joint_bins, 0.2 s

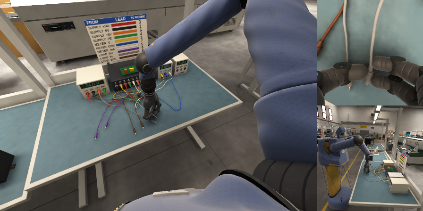R joints 113 25 -128 122 -59 6 -133, 602 -109 15, -5 -4 -100, 69 -72 0, 3, tips 0 -14 158, 15 11 160, -15 12 160. Torso joints 675. Base. Head -15 48. Camera 133 -25 638, 64 -17 -75, -26 -97 0

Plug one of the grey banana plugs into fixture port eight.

136 130 133 131 122 137 161 0 128 128 128 128 128 128 128 128 128 129 128 128 128 128 128
